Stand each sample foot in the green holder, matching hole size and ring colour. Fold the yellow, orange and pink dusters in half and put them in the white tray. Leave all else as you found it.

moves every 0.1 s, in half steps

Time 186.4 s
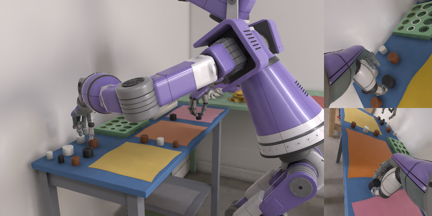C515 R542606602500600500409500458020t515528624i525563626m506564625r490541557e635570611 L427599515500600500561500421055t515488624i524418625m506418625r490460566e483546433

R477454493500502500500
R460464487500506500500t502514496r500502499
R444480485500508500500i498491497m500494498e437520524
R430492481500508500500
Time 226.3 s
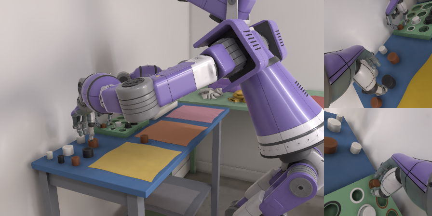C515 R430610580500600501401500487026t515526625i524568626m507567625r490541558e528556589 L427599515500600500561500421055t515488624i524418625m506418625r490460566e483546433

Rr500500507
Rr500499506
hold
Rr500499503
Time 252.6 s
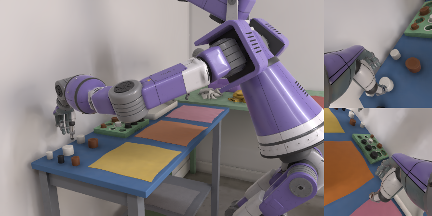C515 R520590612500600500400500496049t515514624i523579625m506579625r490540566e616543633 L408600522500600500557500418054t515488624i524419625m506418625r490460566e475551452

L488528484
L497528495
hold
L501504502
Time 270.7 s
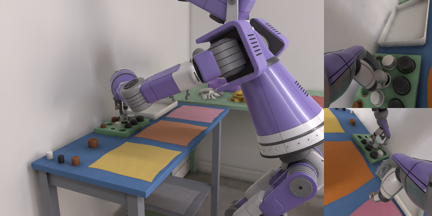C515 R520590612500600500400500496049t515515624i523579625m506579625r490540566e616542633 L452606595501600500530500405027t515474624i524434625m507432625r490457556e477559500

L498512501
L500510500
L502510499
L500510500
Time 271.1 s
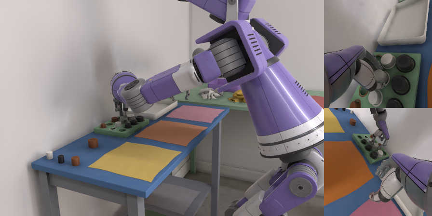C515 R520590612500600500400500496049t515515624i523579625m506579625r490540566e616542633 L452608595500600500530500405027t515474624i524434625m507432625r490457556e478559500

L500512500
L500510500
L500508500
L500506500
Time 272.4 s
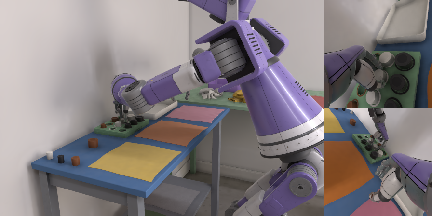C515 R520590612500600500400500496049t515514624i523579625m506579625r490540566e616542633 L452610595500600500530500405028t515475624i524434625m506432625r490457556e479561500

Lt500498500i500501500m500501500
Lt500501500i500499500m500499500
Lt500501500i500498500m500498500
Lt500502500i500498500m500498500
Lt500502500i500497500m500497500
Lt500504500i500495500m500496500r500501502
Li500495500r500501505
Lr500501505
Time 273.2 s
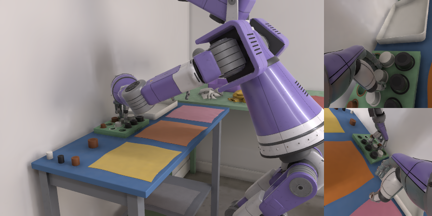C515 R520590612500600500400500496049t515514624i523579625m506579625r490540566e616542633 L452610595500600500530500405038t515480624i524427625m506426625r490458559e479561500

Li499498500r500501505
Lr500501505
Lr500501504
Lr500501503
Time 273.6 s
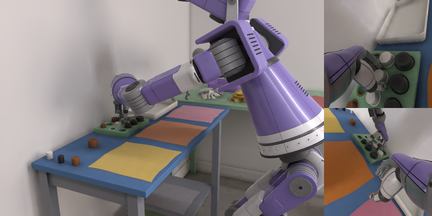C515 R520590612500600500400500496049t515514624i523579625m506579625r490540566e616542633 L452610595500600500530500405039t515480624i523426625m506426625r490459565e479561500

hold
hold
L500484500t500504500i500496500m500496500
L499466498t500508500i500493500m500492500
L497454495t500507500
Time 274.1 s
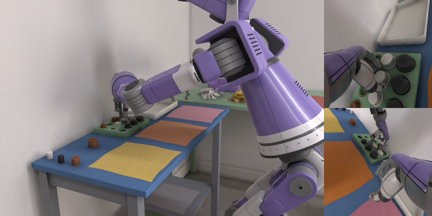C515 R520590612500600500400500496049t515514624i523579625m506579625r490540566e616542633 L452607595500600500530500405046t515484624i523422625m506422625r490460566e478559500

L493452485
L484462465500496500500
L475476443500494500500
L468492428500494500500
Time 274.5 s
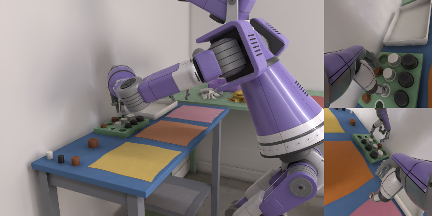C515 R520590612500600500400500496049t515514624i523579625m506579625r490540566e616542633 L449599588500600500533500406054t515488624i523419625m506418625r490460566e475557493

L466498425500494500500
L463500419499492498500e489496427
L462502413499492498500e492492425
L460500414500492500500
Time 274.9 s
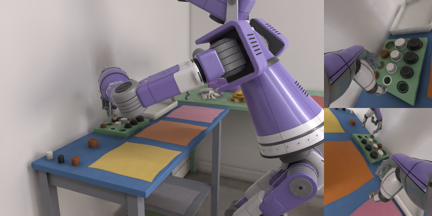C515 R520590612500600500400500496049t515514624i523579625m506579625r490540566e616542633 L442598570500600501538500407054t515488624i523419625m506418625r490460566e473557477

L461500416498492501500
L464502417497492499500
L464500421499492498500
L465500423500492500500
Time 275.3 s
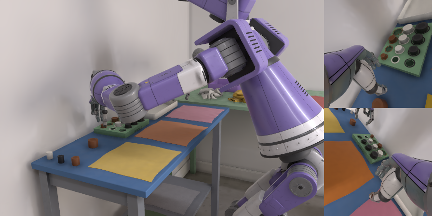C515 R520590612500600500400500496049t515515624i523579625m506579625r490540566e616542633 L433598552500600500543500410054t515488624i523419625m506418625r490460566e474556463

L470502431500494500500
L472506442500496500500
L476514449
L486526469
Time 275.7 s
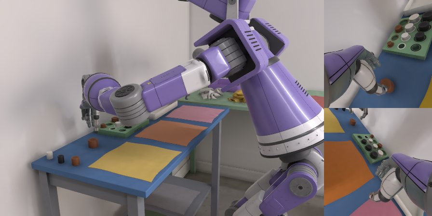C515 R520590612500600500400500496049t515515624i523579625m506579625r490540566e616542633 L428600539500600500546500411054t515488624i523419625m506418625r490460566e476555454

L494532490
L499522498
hold
hold
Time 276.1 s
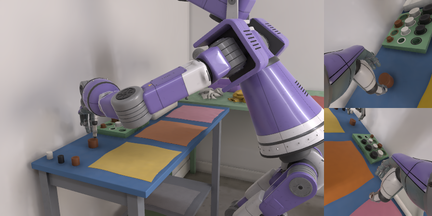C515 R520590612500600500400500496049t515515624i523579625m506579625r490540566e616542633 L427604538500600500546500411054t515488624i523419625m506418625r490460566e477556453

L500518500e500500500
L500534500
L500540500
L500538500
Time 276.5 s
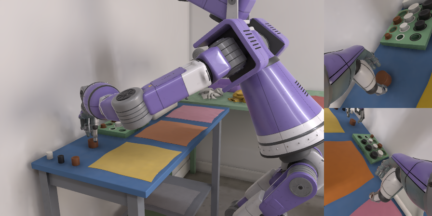C515 R520590612500600500400500496049t515514624i523579625m506579625r490540566e616542633 L427610538500600500546500411054t515488624i523419625m506418625r490460566e477557453

L500524500
hold
hold
hold
Lt500494500i500505500m500505500
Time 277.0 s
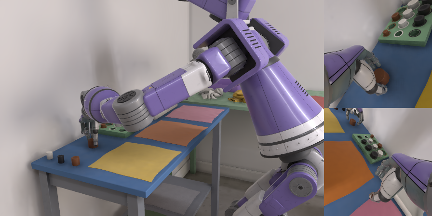C515 R520590612500600500400500496049t515515624i523579625m506579625r490540566e616542633 L427613538500600500546500411054t515488624i523419625m506418625r490460566e478559454

hold
Lt500494500i500505500m500505500
Lt500496500i500505500m500505500
Lt500496500i500505500m500505500
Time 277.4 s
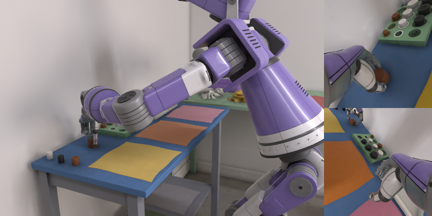C515 R520590612500600500400500496049t515515624i523579625m506579625r490540566e616542633 L427613538500600500546500411040t515481625i523426625m506425625r490460566e478559454

Lt500496500i500505500m501505500
Lt500496500i500505500m501505500
Lt499500500i500505500m500505500
Lt500497499i500501499m500501499
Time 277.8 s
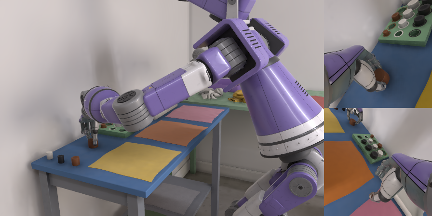C515 R520590612500600500400500496049t515515624i523579625m506579625r490540566e616542633 L427613538500600500546500411035t515480625i524430626m506430626r490460566e478559454

Lt500491498i500503499m500502499r500500499
Lt501484497i499504499m500504498r500500497
Lt501485497i499506499m500506498
Li499508498m499507498r500500497
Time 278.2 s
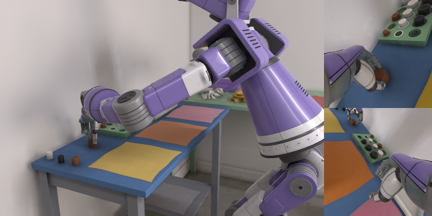C515 R520590612500600500400500496049t515514624i523579625m506579625r490540566e616542633 L427613538500600500546500411033t515477624i524429625m507429625r490460563e478559454

Lr500500497
hold
Lt502486497i499507499m500507498r500500497
hold
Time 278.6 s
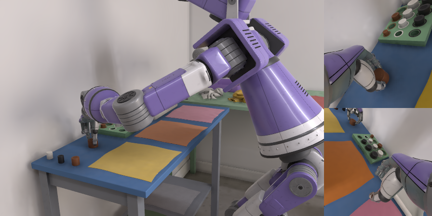C515 R520590612500600500400500496049t515514624i523579625m506579625r490540566e616542633 L427613538500600500546500411033t515477624i524430625m506429625r490459559e478559454

L500492500r500499497
L500476500
L501460502
L502450503t501486497i499508498r500499499
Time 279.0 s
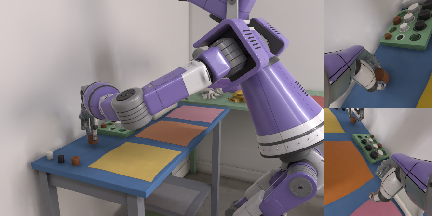C515 R520590612500600500400500496049t515514624i523579625m506579625r490540566e616542633 L427607538500600500546500411033t516477624i524430625m506429625r490458557e477557453

L504448514
L508454533
L514468555
L520484572
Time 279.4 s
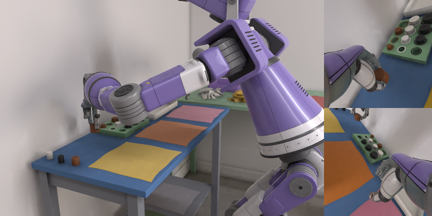C515 R520590612500600500400500496049t515514624i523579625m506579625r490540566e616542633 L429599546500600500546500411033t516478624i524430625m506430625r490458557e475555457

L522496583
L523500584e490502569
L526498590e492500572
L525498592e496502579
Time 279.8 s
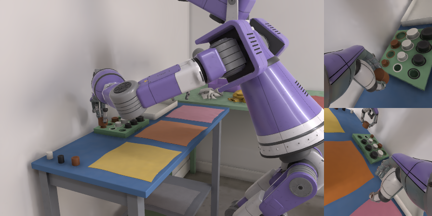C515 R520590612500600500400500496049t515515624i523579625m506579625r490540566e616542633 L434598565500600500546500411033t516478624i524430625m506430625r490458557e473556472

L525500592e503502582
L525498592e507498585
L525500592e511496584
L524500591e514492585
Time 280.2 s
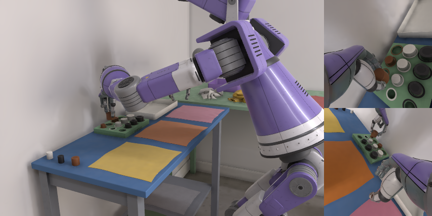C515 R520590612500600500400500496049t515515624i523579625m506579625r490540566e616542633 L439599585500600500546500411033t516478624i524430625m506430625r490458557e474555491

L525500588
L525498585
L522500575
L519500570
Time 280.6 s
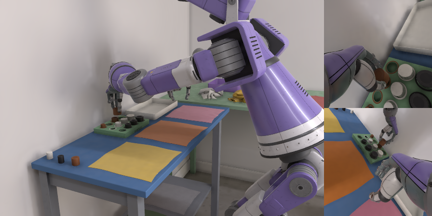C515 R520590612500600500400500496049t515515624i523579625m506579625r490540566e616543633 L444598601500600500546500411033t516478624i524430625m506430625r490458557e479553509

L516504562
L515512556
L510522540e526484547
L505530520e514490524
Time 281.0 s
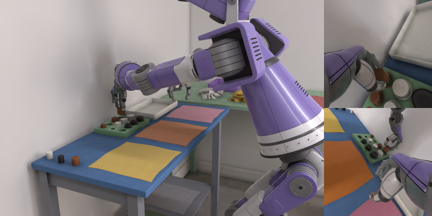C515 R520590612500600500400500496049t515515624i523579625m506579625r490540566e616543633 L447602613500600500546500411033t516478624i524430625m506430625r490458557e486550522

L499526503e504498507
hold
hold
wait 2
L501502502
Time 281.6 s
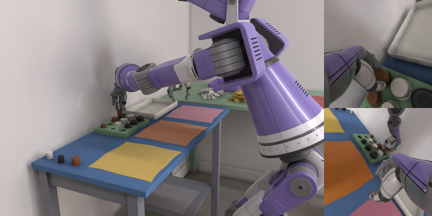C515 R520590612500600500400500496049t515514624i523579625m506579625r490540566e616542633 L447605613500600500546500411033t516478624i524430625m506430625r490458557e486549523

L499506503
L501510502t500486497r500499499
L500510500e499496503
L500510500e499492503
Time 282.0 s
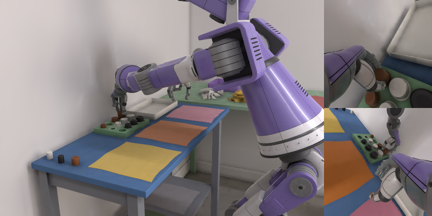C515 R520590612500600500400500496049t515515624i523579625m506579625r490540566e616542633 L447607613500600500546500411033t515478624i524430625m506430625r490457556e487549524

L498508501e499494503
L500510500e502498503
L500510500e501500502
L500508500e502500503
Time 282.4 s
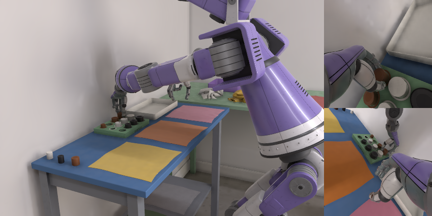C515 R520590612500600500400500496049t515514624i523579625m506579625r490540566e616542633 L447609613500600500546500411033t515478624i524430625m506430625r490457556e487548524

L500510500e502502503
L500506500
L500506500
L500504500
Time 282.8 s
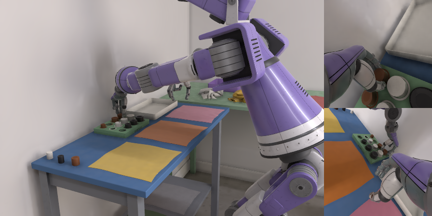C515 R520590612500600500400500496049t515515624i523579625m506579625r490540566e616543633 L447610613500600500546500411033t515478624i524430625m506430625r490457556e487549525

L500506500
L500500500
hold
hold
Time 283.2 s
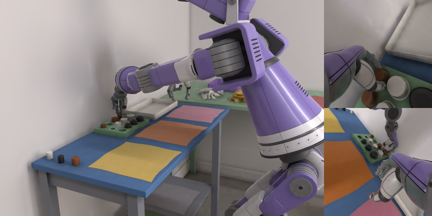C515 R520590612500600500400500496049t515515624i523579625m506579625r490540566e616543633 L447610613500600500546500411033t515478624i524430625m506430625r490457556e487549525

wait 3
Lt501493499i500504499m500503499
Lt500499500i500500501m500501500
Lt500501500i500499500m500499500
Lt500501500i500498500m500498500
Lt500502500m500498500
Lt500503500i500497500m500497500
Lt500505500i500495500m500495500r500502504
Lt500503500i500495500r500503506
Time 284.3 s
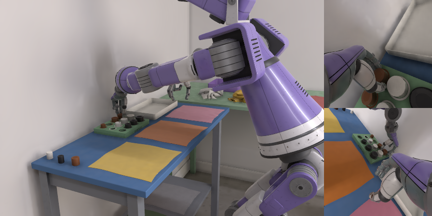C515 R520590612500600500400500496049t515514624i523579625m506579625r490540566e616543633 L447610613500600500546500411042t515482624i524426625m506425625r490457556e487549525

Lr500502508
hold
Lr500500504
hold
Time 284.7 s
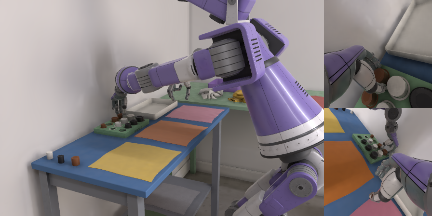C515 R520590612500600500400500496049t515514624i523579625m506579625r490540566e616543633 L447610613500600500546500411046t514484624i524423625m506422625r490459565e487549525

hold
L500486500t501498500i500501500r500500501
L500470500t501493499i500503499m500503499r500500499
L498458497t500498500i500501500m500501500r500500501
